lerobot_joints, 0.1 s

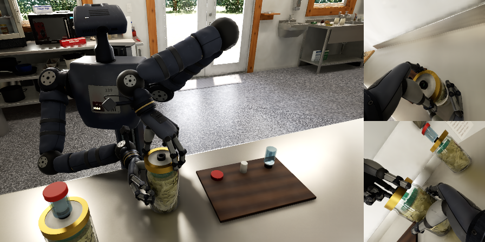R joints 41 -5 -82 100 -37 -58 160, 429 284 89, 26 96 0, 96 -26 0, 96, tips 15 -12 123, 21 106 124, 4 106 125, -12 107 122, -28 103 103. L joints -26 135 39 129 92 -90 133, 433 293 169, 9 -2 -100, -39 -92 -2, 92, tips 15 9 124, 24 -97 125, 6 -98 125, -10 -40 65, -21 -39 59. Torso joints 647. Camera 937 420 568, -87 -12 -48, -13 99 -2
{"right_j1.pos": 41.0, "right_j2.pos": -4.9, "right_j3.pos": -82.5, "right_j4.pos": 100.2, "right_j5.pos": -37.2, "right_j6.pos": -58.3, "right_j7.pos": 160.5, "right_grip.pos": 100, "right_thumb_x.pos": 14.8, "right_thumb_y.pos": -11.8, "right_thumb_z.pos": 123.0, "right_index_x.pos": 21.2, "right_index_y.pos": 105.9, "right_index_z.pos": 124.2, "right_middle_x.pos": 4.0, "right_middle_y.pos": 106.0, "right_middle_z.pos": 125.1, "right_ring_x.pos": -12.0, "right_ring_y.pos": 106.5, "right_ring_z.pos": 122.0, "right_little_x.pos": -28.1, "right_little_y.pos": 103.0, "right_little_z.pos": 103.0, "left_j1.pos": -26.4, "left_j2.pos": 135.4, "left_j3.pos": 39.5, "left_j4.pos": 128.8, "left_j5.pos": 91.9, "left_j6.pos": -89.7, "left_j7.pos": 133.4, "left_grip.pos": 96, "left_thumb_x.pos": 15.4, "left_thumb_y.pos": 9.0, "left_thumb_z.pos": 124.0, "left_index_x.pos": 23.6, "left_index_y.pos": -97.4, "left_index_z.pos": 125.3, "left_middle_x.pos": 6.0, "left_middle_y.pos": -98.1, "left_middle_z.pos": 125.0, "left_ring_x.pos": -10.1, "left_ring_y.pos": -40.1, "left_ring_z.pos": 65.0, "left_little_x.pos": -21.2, "left_little_y.pos": -39.0, "left_little_z.pos": 58.7, "t1.pos": 647.5}

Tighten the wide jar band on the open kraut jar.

{"right_j1.pos": 41.0, "right_j2.pos": -5.0, "right_j3.pos": -82.4, "right_j4.pos": 99.9, "right_j5.pos": -37.1, "right_j6.pos": -58.2, "right_j7.pos": 160.5, "right_grip.pos": 100, "right_thumb_x.pos": 14.9, "right_thumb_y.pos": -11.9, "right_thumb_z.pos": 123.7, "right_index_x.pos": 21.0, "right_index_y.pos": 105.0, "right_index_z.pos": 124.1, "right_middle_x.pos": 4.0, "right_middle_y.pos": 105.7, "right_middle_z.pos": 125.4, "right_ring_x.pos": -11.9, "right_ring_y.pos": 106.5, "right_ring_z.pos": 122.0, "right_little_x.pos": -28.3, "right_little_y.pos": 104.2, "right_little_z.pos": 102.0, "left_j1.pos": -24.2, "left_j2.pos": 129.6, "left_j3.pos": 38.2, "left_j4.pos": 132.5, "left_j5.pos": 85.5, "left_j6.pos": -85.2, "left_j7.pos": 122.2, "left_grip.pos": 78, "left_thumb_x.pos": 15.4, "left_thumb_y.pos": -24.2, "left_thumb_z.pos": 127.8, "left_index_x.pos": 22.6, "left_index_y.pos": -81.4, "left_index_z.pos": 127.2, "left_middle_x.pos": 6.1, "left_middle_y.pos": -83.4, "left_middle_z.pos": 125.2, "left_ring_x.pos": -10.0, "left_ring_y.pos": -40.1, "left_ring_z.pos": 62.0, "left_little_x.pos": -20.1, "left_little_y.pos": -38.9, "left_little_z.pos": 56.5, "t1.pos": 647.1}
